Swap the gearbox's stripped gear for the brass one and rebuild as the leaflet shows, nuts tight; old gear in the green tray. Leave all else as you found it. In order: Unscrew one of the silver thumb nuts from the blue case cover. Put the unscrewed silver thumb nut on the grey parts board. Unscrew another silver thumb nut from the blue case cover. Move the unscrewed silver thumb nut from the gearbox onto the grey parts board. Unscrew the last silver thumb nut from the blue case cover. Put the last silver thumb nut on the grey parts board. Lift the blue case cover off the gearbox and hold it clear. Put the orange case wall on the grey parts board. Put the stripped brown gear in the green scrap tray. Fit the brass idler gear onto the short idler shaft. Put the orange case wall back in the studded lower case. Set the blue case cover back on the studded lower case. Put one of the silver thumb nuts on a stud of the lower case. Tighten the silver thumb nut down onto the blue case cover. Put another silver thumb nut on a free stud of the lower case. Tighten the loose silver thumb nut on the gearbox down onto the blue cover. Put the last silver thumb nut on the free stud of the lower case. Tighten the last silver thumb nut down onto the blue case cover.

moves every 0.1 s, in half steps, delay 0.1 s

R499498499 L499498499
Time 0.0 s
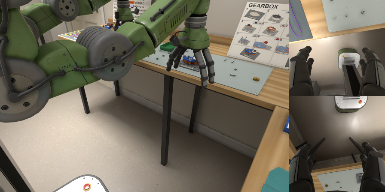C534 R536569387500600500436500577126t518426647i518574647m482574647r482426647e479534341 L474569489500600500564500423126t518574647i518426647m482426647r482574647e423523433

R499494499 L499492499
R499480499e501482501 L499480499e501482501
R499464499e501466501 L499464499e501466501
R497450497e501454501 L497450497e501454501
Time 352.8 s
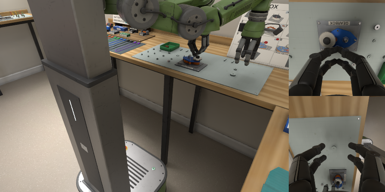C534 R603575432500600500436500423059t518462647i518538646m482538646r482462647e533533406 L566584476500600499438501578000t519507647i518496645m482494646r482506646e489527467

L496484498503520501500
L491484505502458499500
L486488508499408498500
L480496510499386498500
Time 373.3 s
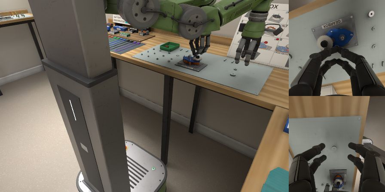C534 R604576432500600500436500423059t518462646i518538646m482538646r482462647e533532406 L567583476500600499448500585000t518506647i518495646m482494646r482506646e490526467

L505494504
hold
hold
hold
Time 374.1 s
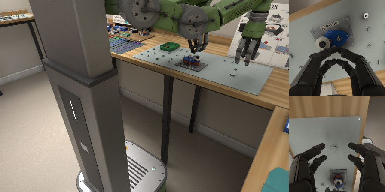C534 R604575432500600500436500423059t518462647i518538646m482538646r482462647e533532406 L562581477500600500449500586000t518507647i518495646m482494646r482506646e487527467

L404498505501506502500t500512500i500486501m500487501r500513501
L398500506501508502500
L397502505499508503500
L400506505499508503500m500499500
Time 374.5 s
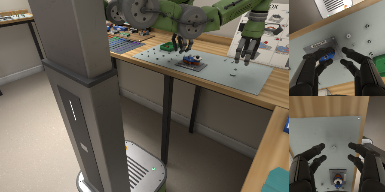C534 R603575432500600500436500423059t518462646i518538646m482538646r482462647e533532406 L539581478501600500454500589022t518520646i518481647m482481647r482519647e464534465

L417520507t500499500
L438536506501504502500
L463540501
L484536501498502501500
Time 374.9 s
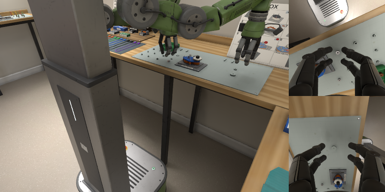C534 R603575432500600500436500423059t518462647i518538646m482538646r482462647e533532406 L526587479501600501457500590022t518519646i518481647m482481647r482519647e452538464

L496522500
L497506499
hold
hold
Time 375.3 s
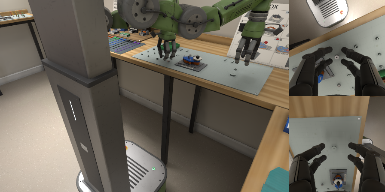C534 R603575432500600500436500423059t518462647i518538646m482538646r482462647e533532406 L526590479500600500457500590022t518519646i518481647m482481647r482519647e451540464

hold
hold
hold
L498516501
L498530501
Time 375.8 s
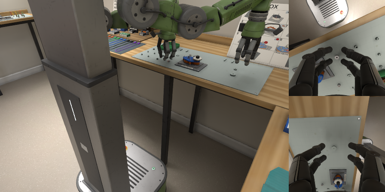C534 R603575432500600500436500423059t518462647i518538646m482538646r482462647e533532406 L526590479500600500457500590022t518519646i518481647m482481647r482519647e451540464

L498528501
L498518501502500499500
L497510499
hold
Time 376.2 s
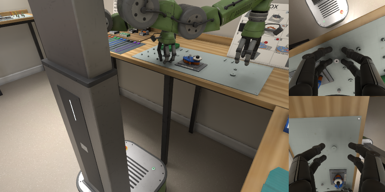C534 R603575432500600500436500423059t518462647i518538646m482538646r482462647e533532406 L526595480500600500457500590022t518519646i518481647m482481647r482519647e451542464

L497502499
Lt500498500i500502500m500503500r500497500
Lt500496500i500505500m500505500r500495500
Lt500496500
Lt500496500i500505500m500505500r500495500
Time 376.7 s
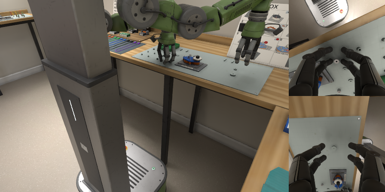C534 R603575432500600500436500423059t518462647i518538646m482538646r482462647e533533406 L526595480500600500457500590016t518516646i518483646m482484647r482517647e451542464

Lt500496500i500505500m500505500r500495500
Lt500499500i500501500m500501500r500499500
Lt500498499i500503498m500505498r500495498
hold
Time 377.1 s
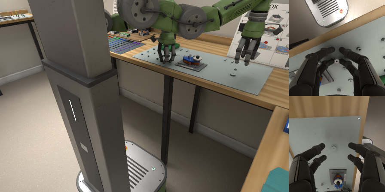C534 R603575432500600500436500423059t518462647i518538646m482538646r482462647e533533406 L526595480501600501457500590009t518512646i518487646m482486647r482515647e451542464

Lt500497499i500504499m500506498r500493498
hold
hold
hold
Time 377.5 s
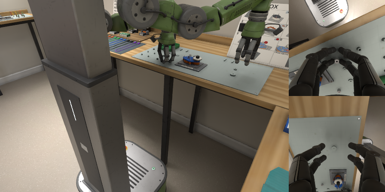C534 R603575432500600500436500423059t518462647i518538646m482538646r482462647e533532406 L526596480500600501457500590003t518510645i518491645m482487646r482514647e451542464

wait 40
L497496499
L497490499
L497482499m500506498
L497480499
L497486499
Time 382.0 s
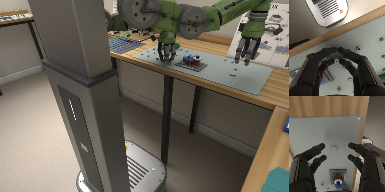C534 R603575432500600500436500423059t518462647i518538646m482538646r482462647e533532406 L526594480500600500457500590002t518509645i518491645m482487647r482514647e451541464

hold
hold
hold
L500484500500506500500
